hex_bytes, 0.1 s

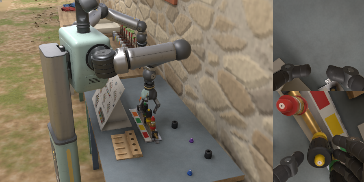R 73 890 1499, 1 100 -1, -99 1 17, 43, tips 0 -31 145, 23 29 147, 0 30 147, -23 29 147. L 37 808 1943, 1 100 0, 91 -1 -41, 20, tips 0 20 129, 23 -102 129, 0 -18 130, -23 -102 129. Base. Camera 1006, 0 45 89, 100 0 0

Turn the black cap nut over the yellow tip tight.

8008008007FA80D56AA82800800800800800800800800800800800800800800800800800800D6E800800800800800800800800800800800800800800800
